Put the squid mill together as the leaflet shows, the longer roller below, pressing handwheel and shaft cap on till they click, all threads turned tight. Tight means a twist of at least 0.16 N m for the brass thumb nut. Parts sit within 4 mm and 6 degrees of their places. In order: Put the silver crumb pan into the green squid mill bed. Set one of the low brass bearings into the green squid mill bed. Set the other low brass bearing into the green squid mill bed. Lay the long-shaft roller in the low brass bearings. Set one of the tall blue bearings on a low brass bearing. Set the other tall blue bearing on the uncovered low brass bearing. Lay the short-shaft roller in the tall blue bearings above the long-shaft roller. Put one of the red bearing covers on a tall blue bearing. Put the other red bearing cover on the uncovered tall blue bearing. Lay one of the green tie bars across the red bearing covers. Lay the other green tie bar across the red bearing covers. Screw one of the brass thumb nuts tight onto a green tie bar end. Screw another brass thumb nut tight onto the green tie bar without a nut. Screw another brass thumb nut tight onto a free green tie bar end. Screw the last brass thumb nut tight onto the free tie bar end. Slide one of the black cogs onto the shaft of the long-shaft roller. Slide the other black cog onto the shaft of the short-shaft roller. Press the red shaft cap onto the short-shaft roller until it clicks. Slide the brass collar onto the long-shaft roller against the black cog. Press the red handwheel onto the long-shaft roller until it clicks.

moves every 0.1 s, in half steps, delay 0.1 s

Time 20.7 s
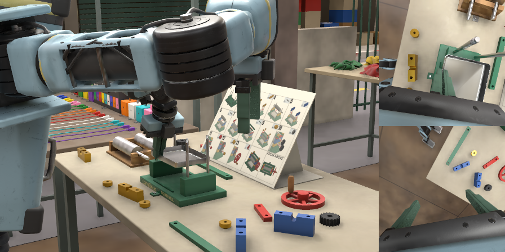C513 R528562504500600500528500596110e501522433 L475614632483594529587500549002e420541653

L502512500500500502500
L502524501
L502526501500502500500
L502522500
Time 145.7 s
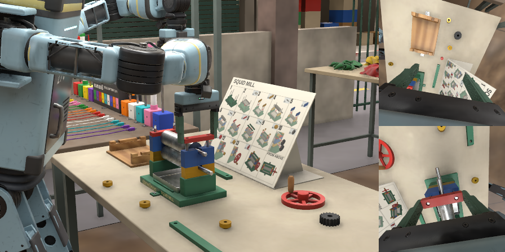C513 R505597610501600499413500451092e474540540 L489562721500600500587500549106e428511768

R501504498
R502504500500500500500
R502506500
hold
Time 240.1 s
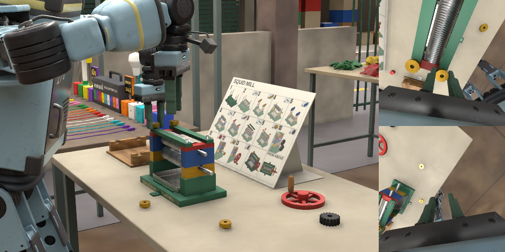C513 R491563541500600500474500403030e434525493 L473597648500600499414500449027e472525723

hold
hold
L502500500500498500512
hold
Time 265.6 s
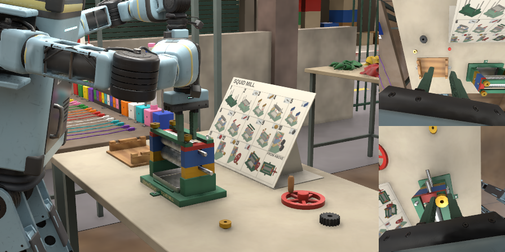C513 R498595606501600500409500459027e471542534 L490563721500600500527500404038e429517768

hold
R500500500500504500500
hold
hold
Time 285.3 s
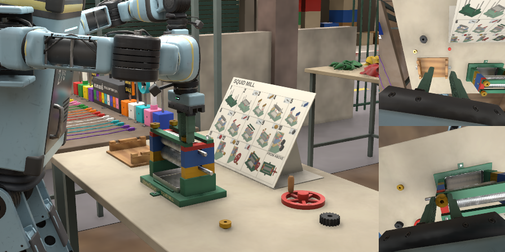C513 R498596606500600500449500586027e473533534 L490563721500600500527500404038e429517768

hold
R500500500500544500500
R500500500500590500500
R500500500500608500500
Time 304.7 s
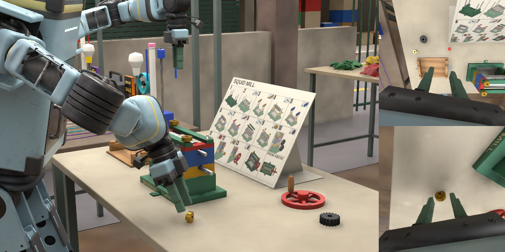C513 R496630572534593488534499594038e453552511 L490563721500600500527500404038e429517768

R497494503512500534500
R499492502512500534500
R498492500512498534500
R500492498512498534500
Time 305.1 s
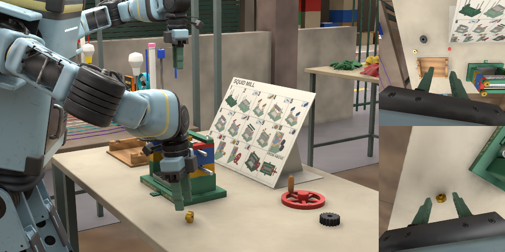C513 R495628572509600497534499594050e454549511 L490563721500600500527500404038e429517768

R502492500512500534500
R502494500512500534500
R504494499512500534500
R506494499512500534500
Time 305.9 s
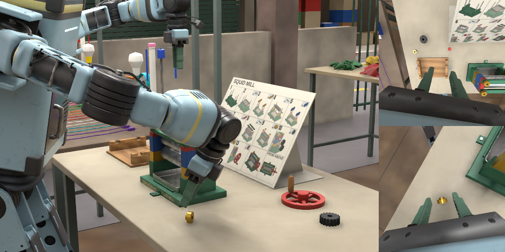C513 R497625571459590515533499594050e461550519 L490563721500600500527500404038e429517768

R510496498511500534500
R509496496510500533500
R508496498509500527500
R506498499505500519500
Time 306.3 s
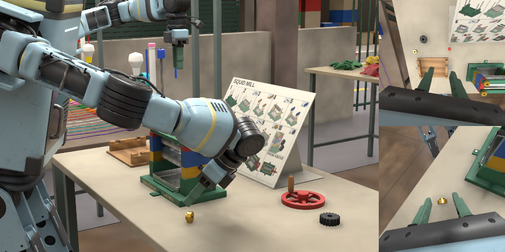C513 R499624571439576522534500594050e466555530 L490563721500600500527500404038e429517768

R502498500503500512500
R500500498
hold
hold
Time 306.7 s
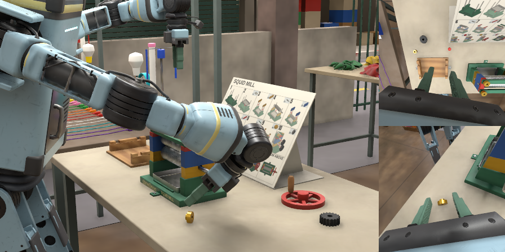C513 R499624571433570524534500594050e468557536 L490562721500600500527500404038e429517768

hold
R500514498
R497528495
R495542495
R497548497
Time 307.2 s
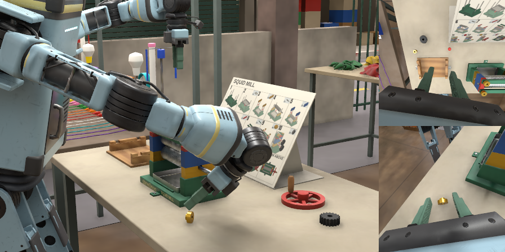C513 R499627570433571524534500594050e468558537 L490563721500600500527500404038e429517768

R500544498
R500532500
R500518500
hold
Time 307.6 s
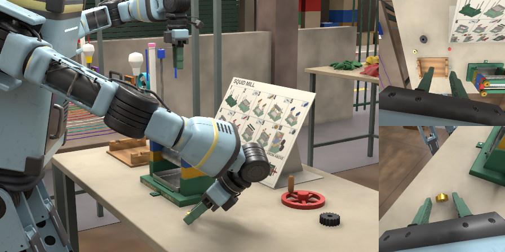C513 R499636570433570524534500594050e468563542 L490563721500600500527500404038e429517768

hold
R500500500500502500460
R500500500500502500460
R500500500500500500460
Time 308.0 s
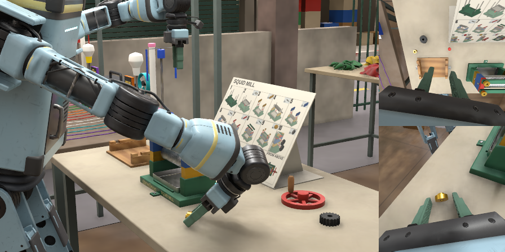C513 R499637570433571524534500594047e468563543 L490562721500600500527500404038e429517768

R500500500500500500467
hold
hold
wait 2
R500486500500498498500
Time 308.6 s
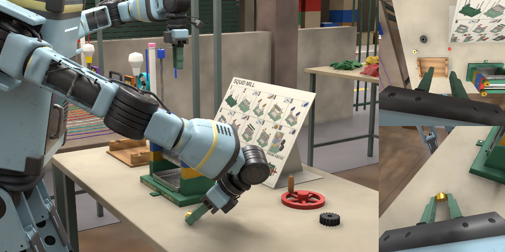C513 R499637570433571524534500594027e468563543 L490563721500600500527500404038e429517768

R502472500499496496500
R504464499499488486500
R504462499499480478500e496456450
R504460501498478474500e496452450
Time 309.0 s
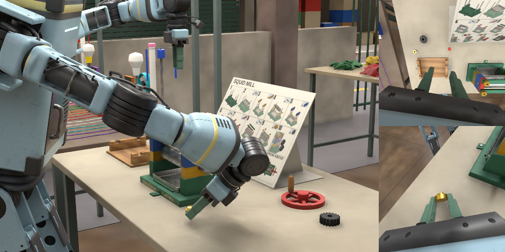C513 R499632570436574521530499595027e467560537 L490563721500600500527500404038e429517768

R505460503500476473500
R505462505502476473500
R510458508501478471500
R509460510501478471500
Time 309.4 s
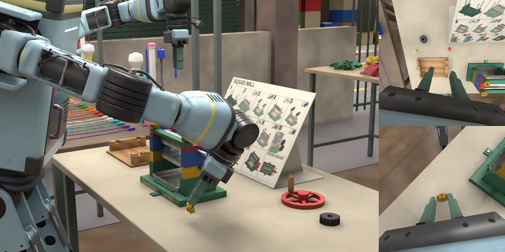C513 R500623570450586510512496599028e466550527 L490563721500600500527500404038e429517768

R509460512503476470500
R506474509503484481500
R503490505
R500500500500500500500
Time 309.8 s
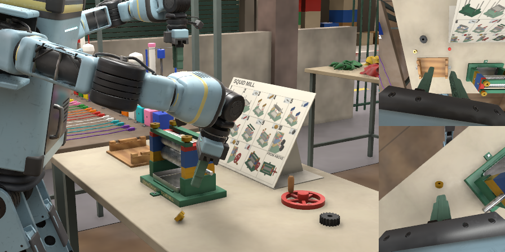C513 R502615572467594505495493600000e464544521 L489562721500600500527500404038e429517768

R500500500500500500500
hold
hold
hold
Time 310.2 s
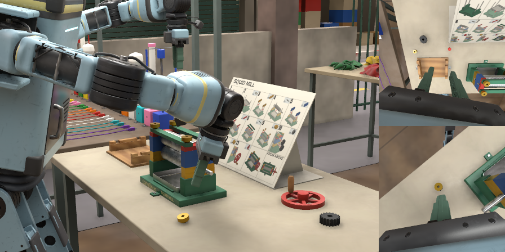C513 R502615572468595505495493600000e464544521 L490563721500600500527500404038e429517768

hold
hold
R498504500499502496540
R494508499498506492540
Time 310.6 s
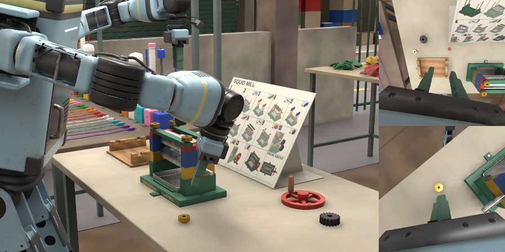C513 R502615572468594505495493600000e464544521 L490563721500600500527500404038e429517768

R489516497497510486540
R484522496495514481531
R482526494494518477500
R482526494494520475500
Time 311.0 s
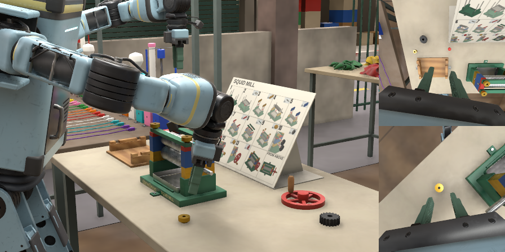C513 R500619572477597504502496600048e461544517 L490563721500600500527500404038e429517768

R483524496494518477500
R483522496495516479500
R487518497496512484500
R493510498498508490500
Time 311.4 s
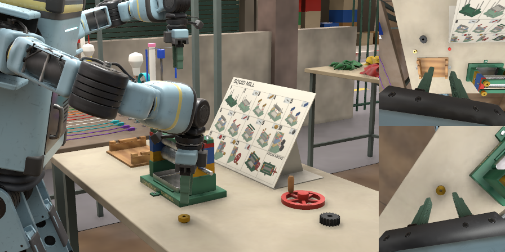C513 R496624571495600502515499599050e456546511 L490563721500600500527500404038e429517768

R498504499
hold
hold
hold
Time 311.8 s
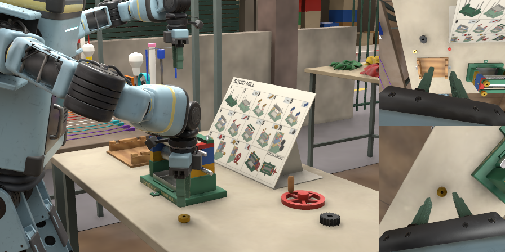C513 R495625571500600501519500598050e454546510 L490563721500600500527500404038e429517768

R500514500498500499500
R500528500
R500542500
R502548500
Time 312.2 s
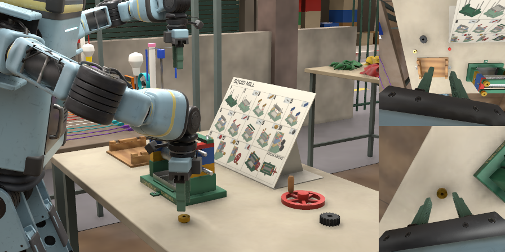C513 R495629571500600499519500598050e455548511 L490563721500600500527500404038e429517768

R502544500
R500532500
R500516500
R500506500
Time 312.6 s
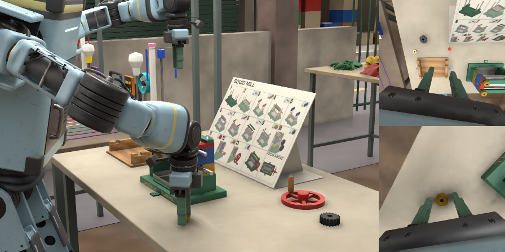C513 R495638571500600499519501598050e455552513 L490563721500600500527500404038e429517768

hold
R500500500500500500460
R500500500500500500460
R500500500500500500460
R500500500500500500466
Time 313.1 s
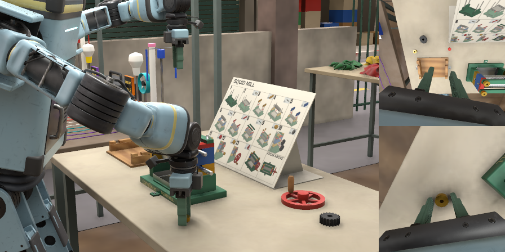C513 R495638571500600499519500598034e455552513 L490563721500600500527500404038e429517768

hold
hold
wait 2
R500482500
R500462502500496500500
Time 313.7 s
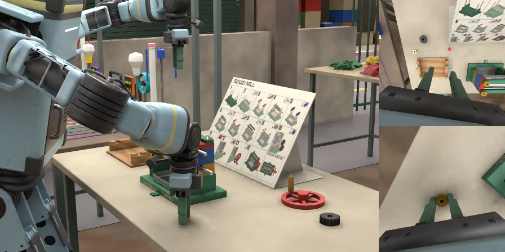C513 R495638571500600499518501598029e455552513 L490563721500600500527500404038e429517768

R506434509502486500500
R511412518504476501500
R522404530504472501500e517452504
R528408540504470499500
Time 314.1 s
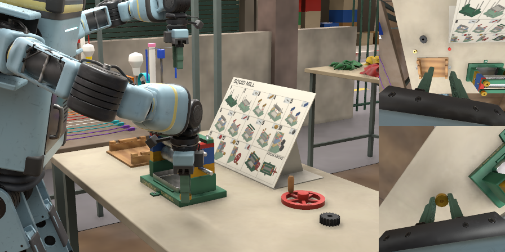C513 R497622573500600502506498600029e456546511 L489562721500600500527500404038e429517768

R536410553502470500500
R537416559502472500500
R540420562501472498500
R539424565500470498500
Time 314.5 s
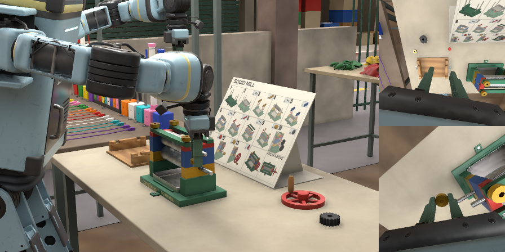C513 R505603585501600504484497599029e463538518 L490563721500600500527500404038e429517768

R534428572498470499500
R530440581498472499500
R524466591496472499500
R517490593496474499500
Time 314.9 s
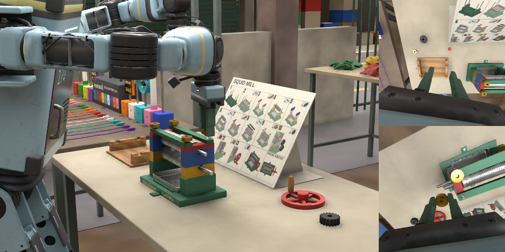C513 R512589601501600502463498593029e472531532 L490562721500600500527500404038e429517768

R512504573498482499500
R509508545498488499500
R503508520
hold
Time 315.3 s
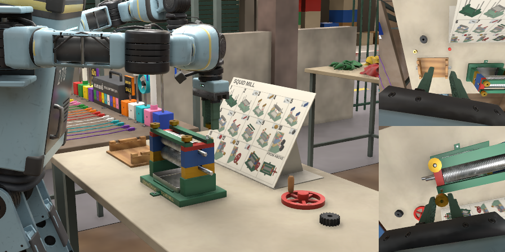C513 R514590615501600499451501587029e477531548 L490563721500600500527500404038e429517768

hold
hold
R495506495
R488512493
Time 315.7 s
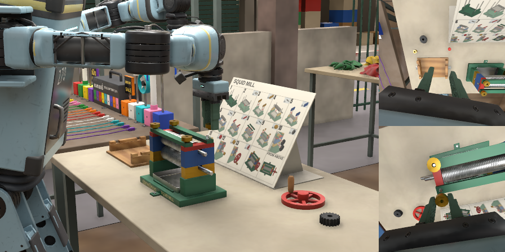C513 R514590615501600500451501587029e477531548 L490562721500600500527500404038e429517768

R488516493
R490516494
R495516497
R498514499
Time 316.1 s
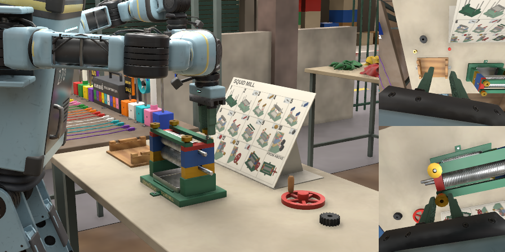C513 R512593614501600500451501587029e477533546 L490563721500600500527500404038e429517768

R500508500
hold
hold
R500500498502544500500e500494498
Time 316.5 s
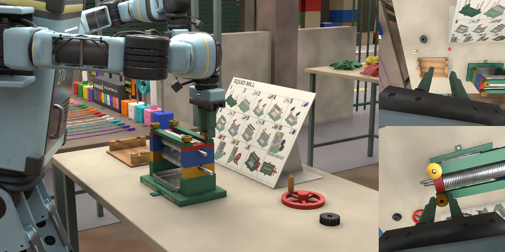C513 R512595614501600500451501587029e477534546 L490563721500600500527500404038e429517768

R500500498502588500500
R500500498500606500500
R500500500502608500500
R500500500502606500500
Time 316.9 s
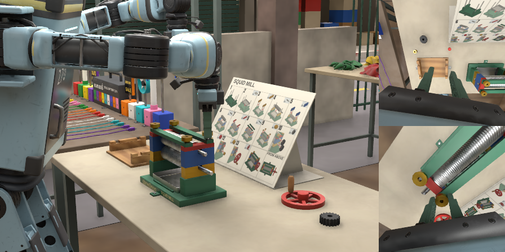C513 R512595614501600500511500599029e477533546 L490563721500600500527500404038e429517768

R500500500502606500500
R500500500502606500500
R500500500501606498500
R500500500501606498500
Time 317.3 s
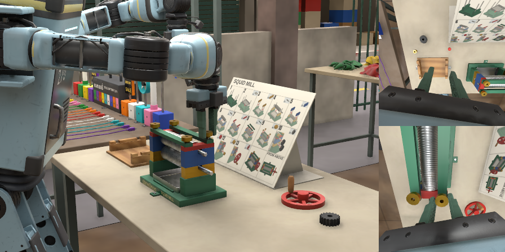C513 R512595614501600499578500562029e477535546 L490563721500600500527500404038e429517768

R500500500501608498500
R500500500501608498500
R500500500501606498500
R500500500501606498500e501500496
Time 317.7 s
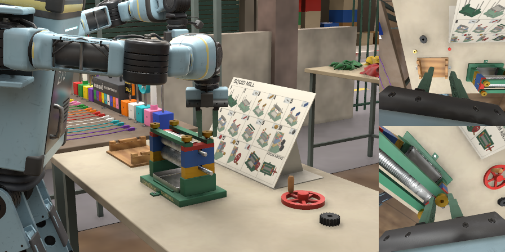C513 R512595614500600499599499487029e476536546 L490563721500600500527500404038e429517768

R500500500501606498500
R500500500501606496500
R502500500501606498500
R502500500501606498500
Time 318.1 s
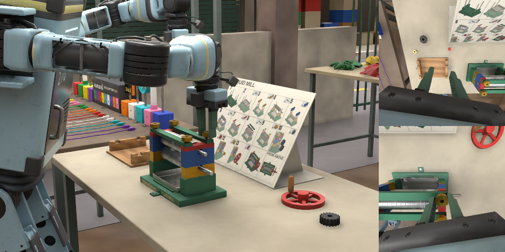C513 R512595614501600500560499420029e476537545 L490562721500600500527500404038e430517768

R502500500500608498500
R502500500502608500500
R502500500502606500500
R502500500502606500500
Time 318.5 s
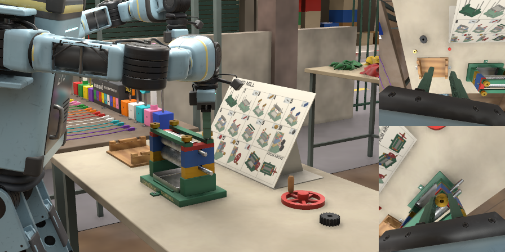C513 R512595614502600500484500401029e476539545 L489562721500600500527500404038e429517769

R502500500502608500500e498502500
R502500500502608500500
R502500500501606498500
R502500500501606498500
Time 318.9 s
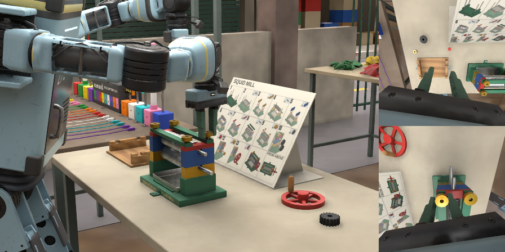C513 R512595614501600499418501442029e476540546 L489562721500600500527500404038e429517768

R502500500503600497500
R502500500503562497500
R500500500501522498500
hold
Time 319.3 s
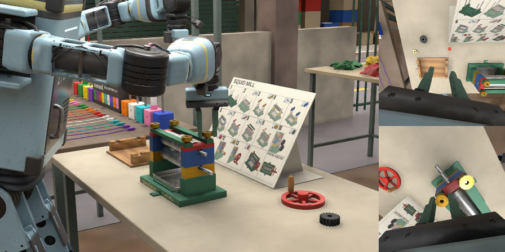C513 R512595614501600500400501496029e476542546 L490563721500600500527500404038e429517768

hold
R500500498500500500510
hold
hold
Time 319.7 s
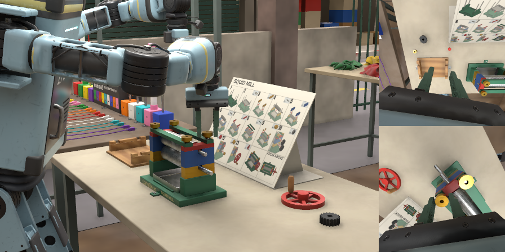C513 R512595614501600500400501497039e476542546 L490563721500600500527500404038e429517768

hold
R500502502500492498500
R502500501500456500500
R500500500500418500500
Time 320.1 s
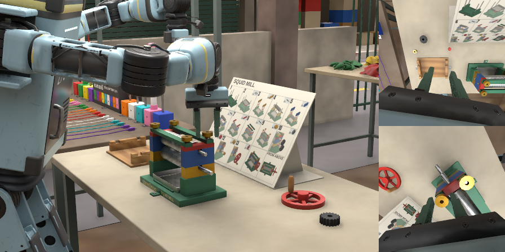C513 R512595614502600500401502490039e476542546 L490563721500600500527500404038e429517768

R500500500498400500500
R500500500498396500500
R500498500500394500500
R500500500500394500500
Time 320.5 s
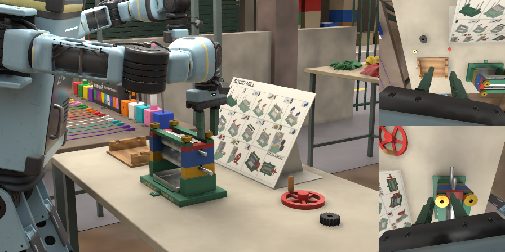C513 R512595614501600500433501426039e476540546 L490563721500600500527500404038e429517768

R500500500500396500500
R500500500498396500500e502486500
R500500500498396500500
R500500500500396500500
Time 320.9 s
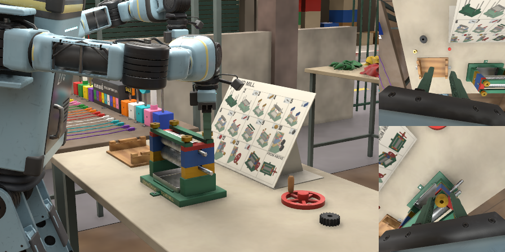C513 R512595614501600499506499400039e476538546 L490563721500600500527500404038e429517768

R500500500500396500500
R500500500500394500500
R500500500500394500500
R500500500498396500500
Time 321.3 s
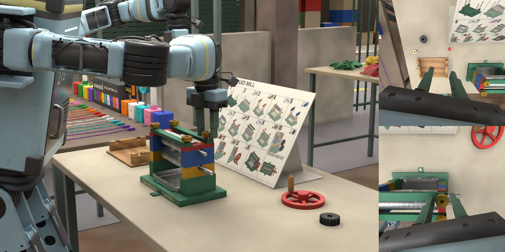C513 R512595614501600500575499434039e476537546 L490562721500600500527500404038e429517768

R500500500498396500500
R500500500500396500500
R500500500500396500500
R500500500500396500500
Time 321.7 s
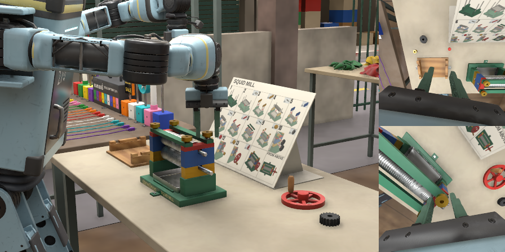C513 R512595614502600500600499505039e476536546 L490563721500600500527500404038e429517768

R500500500498396500500
R500500500498394500500
R500500500498394500500
R500500500500396500500
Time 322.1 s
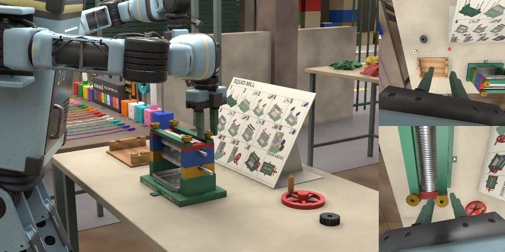C513 R512595614502600500566499575039e477535546 L490563721500600500527500404038e429517768

R500500500500396500500
R500500498498396500500e500488500
R500500500498396500500
R500498502500402500500
